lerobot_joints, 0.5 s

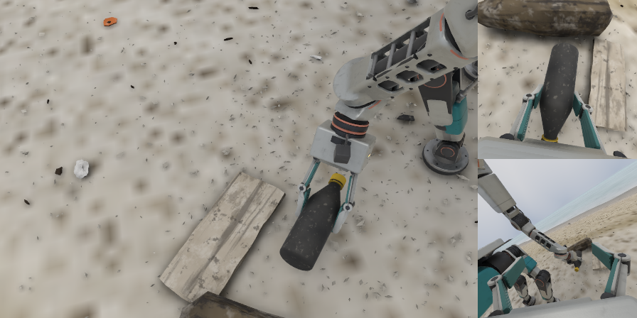R joints 62 12 -48 64 -93 90 -116, 473 78 453, -40 91 -7, 87 36 -33, 144. L joints 30 15 -24 53 137 62 119, 297 472 78, -1 53 -85, 100 2 0, 64. Torso joints 42. Camera 147 908 864, 37 -48 -80, -85 -52 -7
{"right_j1.pos": 62.2, "right_j2.pos": 11.6, "right_j3.pos": -48.2, "right_j4.pos": 64.5, "right_j5.pos": -92.9, "right_j6.pos": 90.4, "right_j7.pos": -116.5, "right_grip.pos": 100, "left_j1.pos": 29.8, "left_j2.pos": 15.0, "left_j3.pos": -23.7, "left_j4.pos": 52.9, "left_j5.pos": 137.3, "left_j6.pos": 62.1, "left_j7.pos": 119.5, "left_grip.pos": 45, "t1.pos": 42.0}

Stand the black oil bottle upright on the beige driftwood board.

{"right_j1.pos": 62.2, "right_j2.pos": 11.6, "right_j3.pos": -48.2, "right_j4.pos": 64.7, "right_j5.pos": -93.0, "right_j6.pos": 90.3, "right_j7.pos": -116.3, "right_grip.pos": 100, "left_j1.pos": 24.6, "left_j2.pos": 18.5, "left_j3.pos": -23.8, "left_j4.pos": 66.3, "left_j5.pos": 137.8, "left_j6.pos": 70.8, "left_j7.pos": 113.9, "left_grip.pos": 41, "t1.pos": 41.6}
